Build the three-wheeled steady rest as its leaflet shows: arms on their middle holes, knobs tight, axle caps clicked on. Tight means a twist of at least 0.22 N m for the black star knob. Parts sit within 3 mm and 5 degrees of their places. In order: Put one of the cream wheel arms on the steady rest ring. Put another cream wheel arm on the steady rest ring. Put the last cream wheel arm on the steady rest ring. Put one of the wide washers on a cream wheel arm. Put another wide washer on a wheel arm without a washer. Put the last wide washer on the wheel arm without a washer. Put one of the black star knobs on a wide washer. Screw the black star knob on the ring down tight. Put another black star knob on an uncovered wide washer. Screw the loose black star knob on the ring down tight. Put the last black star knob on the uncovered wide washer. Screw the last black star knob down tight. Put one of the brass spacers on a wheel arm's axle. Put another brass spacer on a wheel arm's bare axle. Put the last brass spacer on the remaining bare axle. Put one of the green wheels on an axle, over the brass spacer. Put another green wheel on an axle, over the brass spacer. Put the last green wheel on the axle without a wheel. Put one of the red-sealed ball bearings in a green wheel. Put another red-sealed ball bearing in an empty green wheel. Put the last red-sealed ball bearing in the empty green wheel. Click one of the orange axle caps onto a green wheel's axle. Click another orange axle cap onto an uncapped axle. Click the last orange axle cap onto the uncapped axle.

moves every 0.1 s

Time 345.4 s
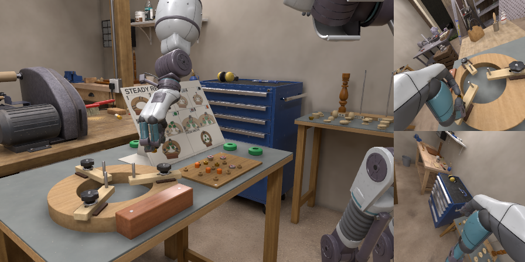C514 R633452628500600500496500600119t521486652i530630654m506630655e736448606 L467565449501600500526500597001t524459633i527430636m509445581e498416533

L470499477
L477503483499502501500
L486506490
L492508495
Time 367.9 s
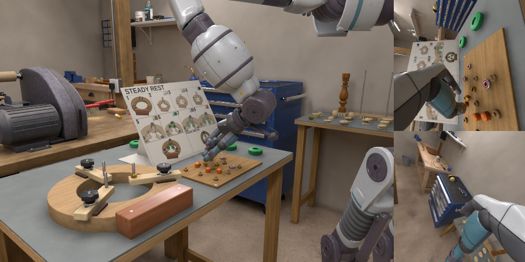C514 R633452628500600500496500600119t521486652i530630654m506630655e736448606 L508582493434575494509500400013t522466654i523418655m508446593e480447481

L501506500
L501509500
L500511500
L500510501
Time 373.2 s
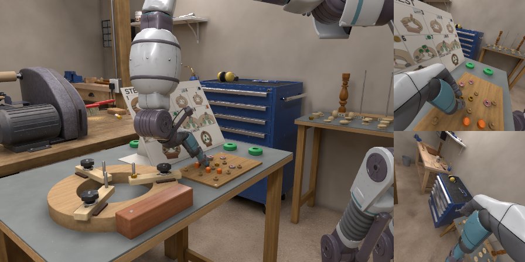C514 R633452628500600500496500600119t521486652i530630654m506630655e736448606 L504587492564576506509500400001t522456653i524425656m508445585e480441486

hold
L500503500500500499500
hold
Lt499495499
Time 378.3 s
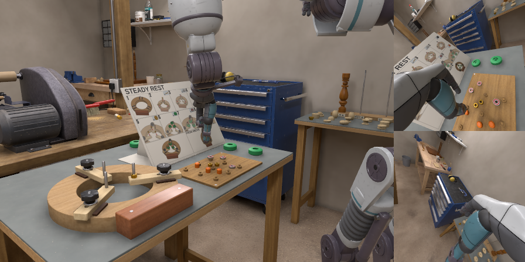C514 R633452628500600500496500600119t521486652i530630654m506630655e736448606 L506565493500600500509500400018t521468654i523414656m509446593e496401483

Lt500539498i499464497
Lt501528496i500473495
Lt501517497i501486497
hold
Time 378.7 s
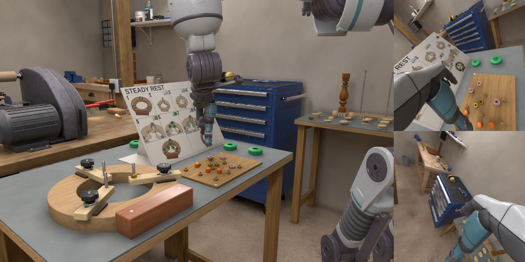C514 R633452628500600500496500600119t521486652i530630654m506630655e736448606 L506565493500600500509500400081t522510653i522373653m509446593e496401483

hold
hold
L500497500500501500500t500498500i500501500
L500494499500502500500t499495501i499504501
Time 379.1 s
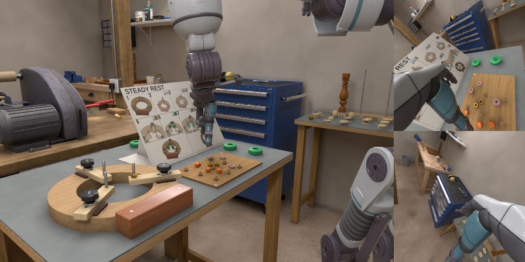C514 R632452628500600500496500600119t521486652i530630654m506630655e736448606 L506564492500600500508500400083t522513652i522372653m509446593e496401483

L501492499500504500500t499492501i499507501
L502493498500506500500t499490501i499510501
L503495497500507500500t500489501i500511501
L503499495500509500500t500489500i500510500
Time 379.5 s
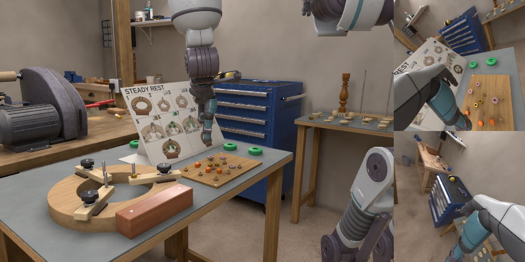C514 R633452628500600500496500600119t521486652i530630654m506630655e736448606 L507562492500600500501500400068t521502653i521382655m509446593e497398485

L504504494500512500500t500489500i500510500
L505510493499514499500t500489500i500511500
L505516494499515499500t500490497i500511494
L505520495500516500500t501490489i501511488
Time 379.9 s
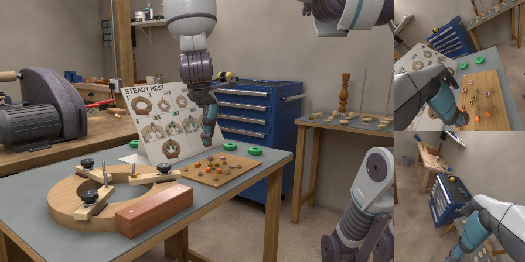C514 R633452628500600500496500600119t521486652i530630654m506630655e736448606 L509566489500600500478500402044t521487652i521399652m509446593e495402486

L505523499500517500500t502490485i503510484
L503524502500517500500t502491483i503509486
L501522507499515500500t501494489i502509492
L500520511499513500500t501493494i502509497
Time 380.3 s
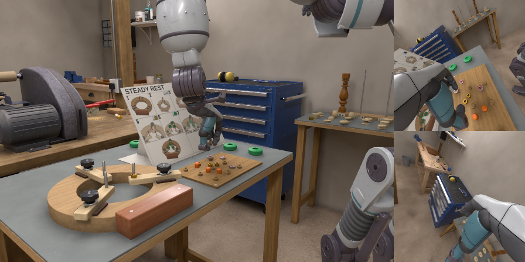C514 R632452628500600500496500600119t521486652i530630654m506630655e736448606 L510576490500600500456500410027t524476634i525411635m509446593e490411487

L499519512499511500500t501491498i501506499
L499519510500508500500t500491500i500505500
L499516506500505500500t500502500i500501499m500500499
L500511502t500503500i500501500m500500501
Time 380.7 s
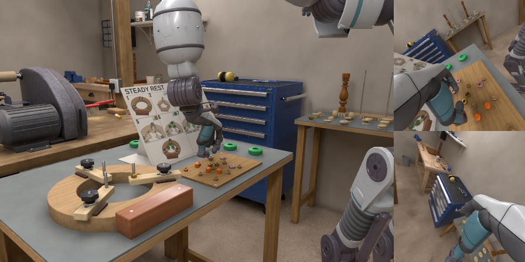C514 R633452628500600500496500600119t521486652i530630654m506630655e736448606 L510583494500600500447500415017t524468633i526417635m509446593e487418488

L500506501t500499500i500501500m500500501
L500503500t500497500
L501502500t500495500
Lt500499500i500502500m500500499
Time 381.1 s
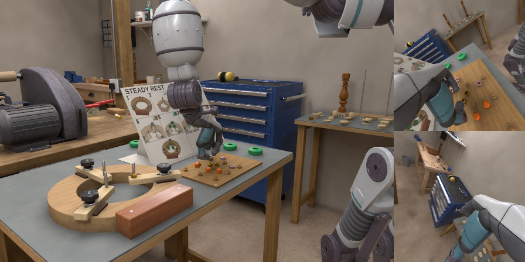C514 R633452628500600500496500600119t521486652i530630654m506630655e736448606 L510585494500600500447500415015t524468633i526418635m509446594e486420488

Lt500498499i500504499m500500496
Lt500499500i500499500m500500499
Lt500499500i500499500m500500501
hold
hold
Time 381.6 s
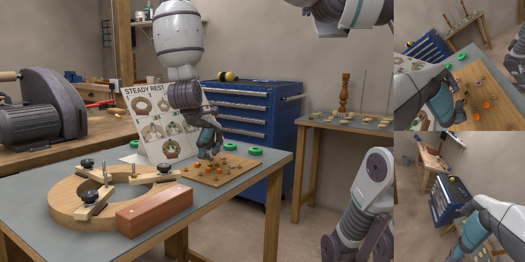C514 R633452628500600500496500600119t521486652i530630654m506630655e736448606 L510585494500600500447500415014t524466633i526418635m509446593e486420488

L499504500
L499508500
L500510499
L499509499
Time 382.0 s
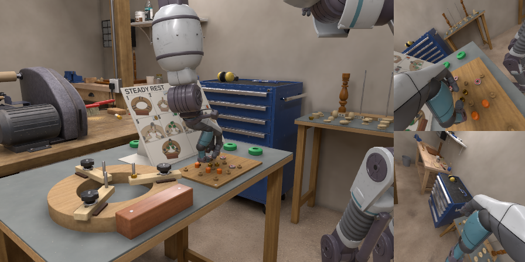C514 R633452628500600500496500600119t521486652i530630654m506630655e736448606 L510588493500600500447500415014t524466633i526418635m509446593e485422487

L499508500
L500507500
L501506500
L500504500
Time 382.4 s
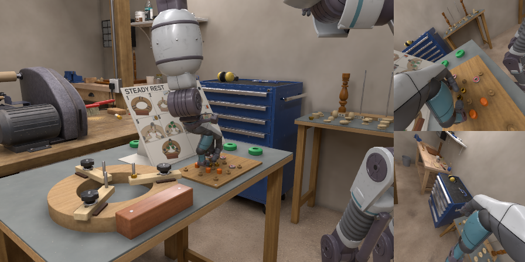C514 R633452628500600500496500600119t521486652i530630654m506630655e736448606 L509591493500600500447500415014t524466633i526418635m509446593e484425486

hold
L500501500
Lt500498500i500501500
Lt500495500i500504500
hold
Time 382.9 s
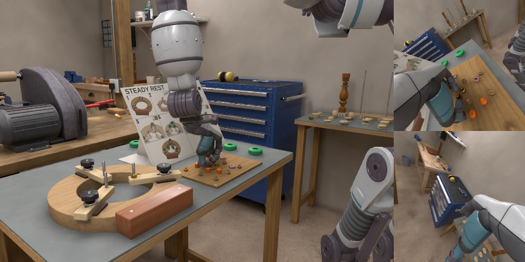C514 R633452628500600500496500600119t521486652i530630654m506630655e736448606 L509591493500600500447500415010t524463633i526420635m509446593e484426486

Li501504501
Li501504501
Lt500499500i501505500
Lt500499500i500506500
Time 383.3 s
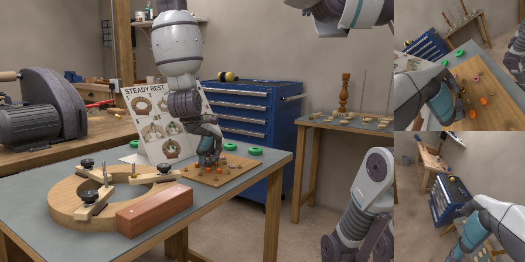C514 R633452628500600500496500600119t521486652i530630654m506630655e736448606 L509591493500600500447500415005t524461633i527426636m509446593e484426486

Lt500497500i500506500
Lt500496500i501505500
Lt500496500i501505500
Lt500499499i500502499m500500499
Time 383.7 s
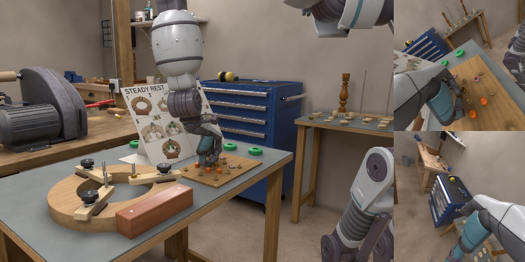C514 R633452628500600500496500600119t521486652i530630654m506630655e736448606 L509591493500600500447500415001t524459634i527430637m509446593e484426486

Lt500497498i500504497m500500496
hold
Lt501495498i501505498m500500496
Lm500500496
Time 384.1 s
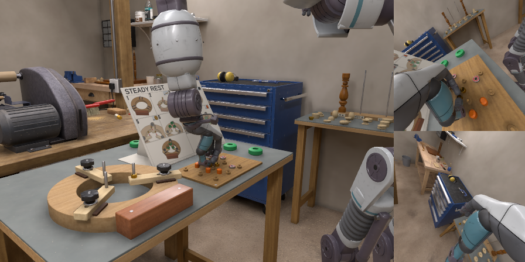C514 R633452628500600500496500600119t521486652i530630654m506630655e736448606 L509591493500600500447500415001t524460633i527430636m509445589e484426486

hold
Lm500500496
hold
L500499500m500500496
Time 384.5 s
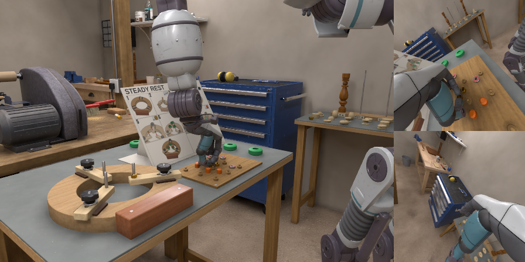C514 R633452628500600500496500600119t521486652i530630654m506630655e736448606 L509591493500600500447500415001t524460634i527430636m509445584e484426486

L500498500
L500495500
L500492500
L500487500
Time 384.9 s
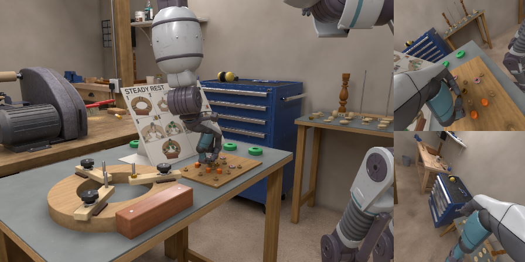C514 R632452628500600500496500600119t521486652i530630654m506630655e736448606 L509589493500600500447500415001t524460634i527430636m509445582e485424487

L498485499
L491485493500503500500m500499499
L483486487500506499500
L474489481500510499500
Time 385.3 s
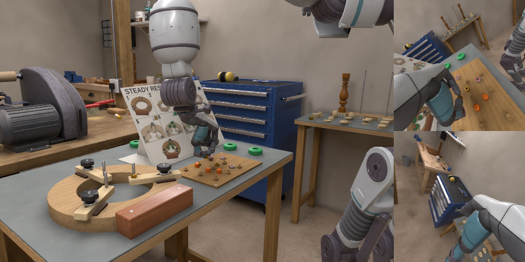C514 R633452628500600500496500600119t521486652i530630654m506630655e736448606 L505582490500600500442500419002t524460634i527430636m509445581e487418489

L467492477500513500500
L460493473500515500500
L456492471500517500500
L454491471499518500500
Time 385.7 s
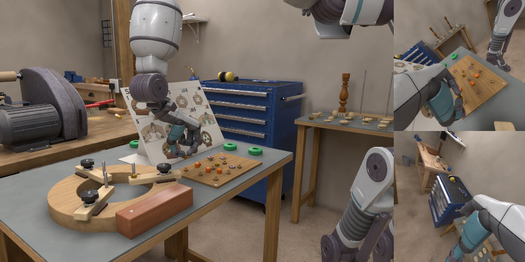C514 R633452628500600500496500600119t521486652i530630654m506630655e736448606 L487579478500600501425500434002t524460634i527430636m509444581e487419493

L454491472499518500500
L454490472499518500500
L454489472499518501500
L454487473500518501500
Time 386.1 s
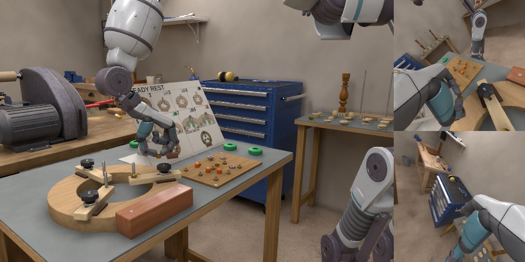C514 R633452628500600500496500600119t521486652i530630654m506630655e736448606 L468574467500600500410500456002t524460634i527430636m509444581e485423494

L455486473500518501500
L455485473499517501500
L456485473499517501500
L459486475499515500500
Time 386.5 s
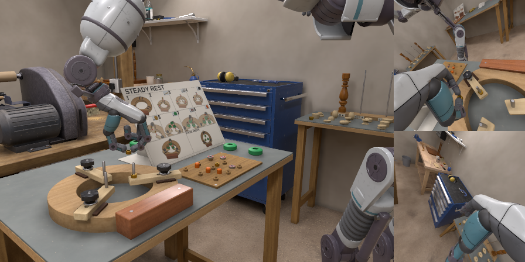C514 R633452628500600500496500600119t521486652i530630654m506630655e736448606 L449567455500600500402500480002t524460634i527430636m509444581e484429493

L464489477500513500500
L470494480500511501500
L477500484500509501500
L485505491
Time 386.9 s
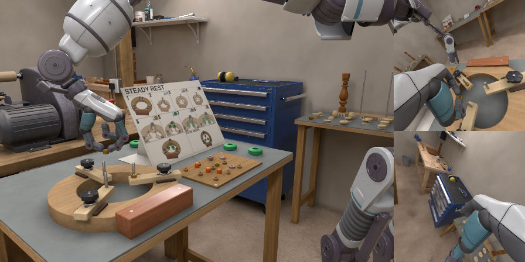C514 R633452628500600500496500600119t521486652i530630654m506630655e736448606 L437565448501600501400501495002t524460634i527430636m509444581e481436490

L492508495
L497507498499500501500
hold
L500501501
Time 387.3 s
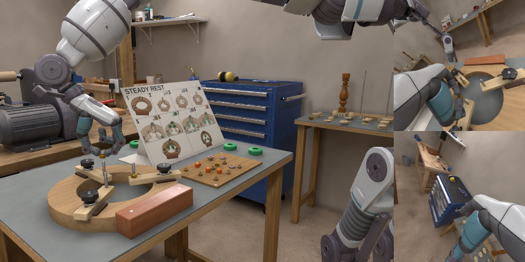C514 R632452628500600500496500600119t521486652i530630654m506630655e736448606 L435568447501600500400501495002t524460634i527430636m509444581e481440489

L500501500500500501500
L500501500
hold
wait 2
L500502500
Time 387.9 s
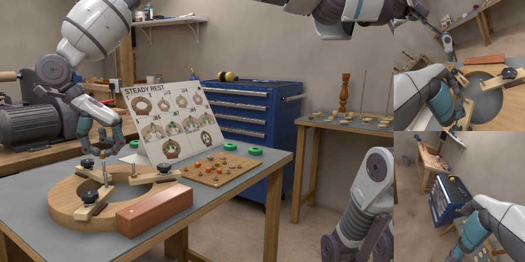C514 R633452628500600500496500600119t521486652i530630654m506630655e736448606 L435568447500600500400500495002t524460634i527430636m509444581e481439489

L501503499
L501504499
L500504500
L500504500
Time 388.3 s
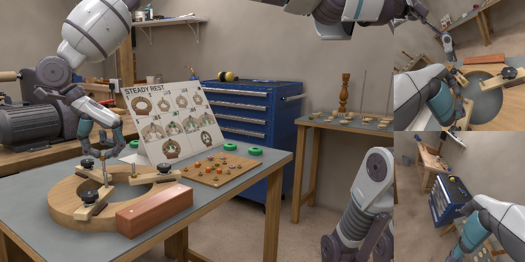C514 R633452628500600500496500600119t521486652i530630654m506630655e736448606 L436569447500600500400500495002t524460634i527430636m509444581e481440489

L500503500
L500503500
hold
L500502500
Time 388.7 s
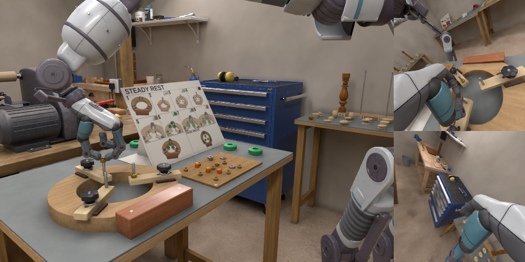C514 R633452628500600500496500600119t521486652i530630654m506630655e736448606 L436570447500600500400500495002t524460634i527430636m509444581e480441488

hold
hold
hold
L500505500
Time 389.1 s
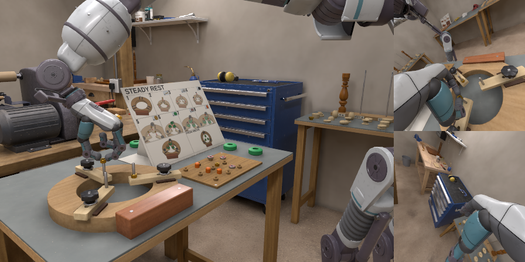C514 R633452628500600500496500600119t521486652i530630654m506630655e736448606 L436571447500600500400500495002t524460634i527430636m509444581e480441488

L500510500
L499512500
L499511499
L500510500
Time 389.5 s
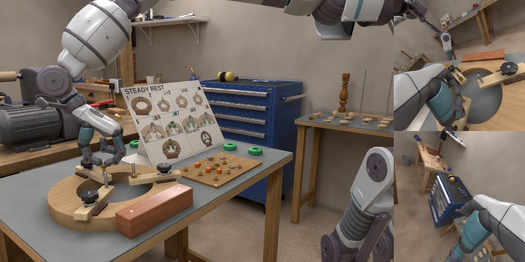C514 R633452628500600500496500600119t521486652i530630654m506630655e736448606 L436575447500600500400500495002t524459634i527430636m509444581e480445487

L500509500
L500508500
L500507499
L500506499
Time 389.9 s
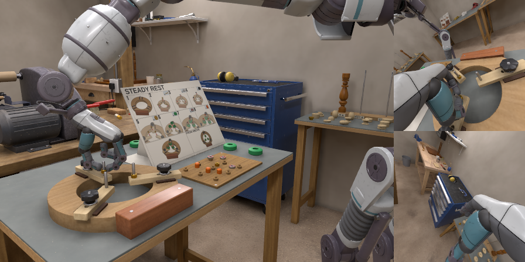C514 R633452628500600500496500600119t521486652i530630654m506630655e736448606 L436579447500600500400500495002t524459634i527430636m509444581e480447486

L500505500
L500504500
hold
hold
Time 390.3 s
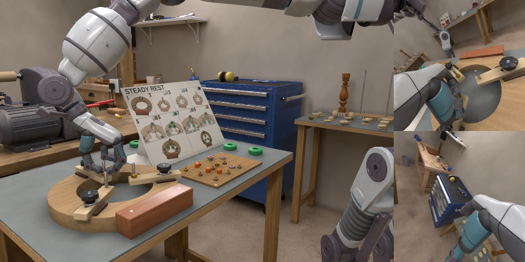C514 R633452628500600500496500600119t521486652i530630654m506630655e736448606 L436580447500600500400500495002t524459634i527430636m509444581e479449486

L500501500
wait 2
Lt501496499i501504498
Lt500499499i500501499
Lt500501500i500499500
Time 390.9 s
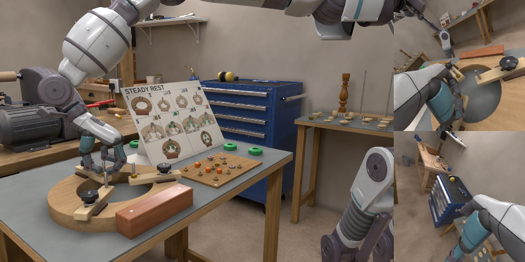C514 R633452628500600500496500600119t521486652i530630654m506630655e736448606 L436580447500600500400500495002t524460634i527430636m509444581e479449486

hold
Lt500502500i500498500
Lt500503500i499496500m500501503
Lt500505500i499492500m500501507
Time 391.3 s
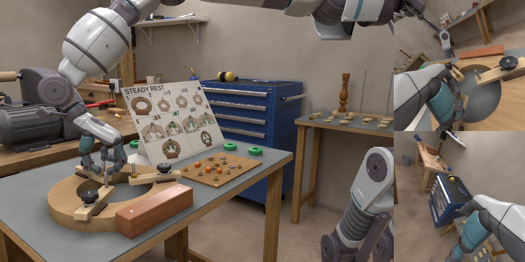C514 R633452628500600500496500600119t521486652i530630654m506630655e736448606 L436580447500600500400500495005t524462634i527427636m509445582e479449486

Li499492500m500500507
Lt500502500i500495499m500500507
Lt500499500i500498499m500500505
Lm500500504
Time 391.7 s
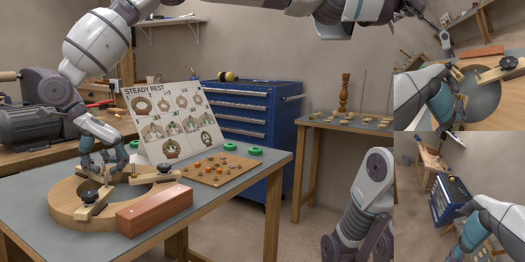C514 R633452628500600500496500600119t521486652i530630654m506630655e736448606 L436580447500600500400500495010t524464634i526421635m509446591e479449486

L500497500
L500493500
L500487500
L500482500t500502500i499498500
